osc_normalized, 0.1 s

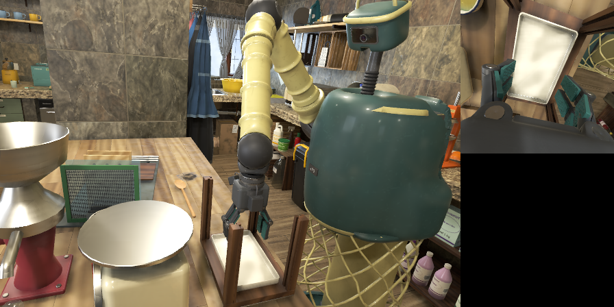R 519 235 111, 0 0 -100, -100 -7 0, 85. Base. Camera 744 831 557, -25 -91 -34, -97 24 8

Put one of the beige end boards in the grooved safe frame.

[-0.003, -0.002, 0.115, 0.000, 0.000, 0.000, 0.20, 0.000, 0.000, 0.000]
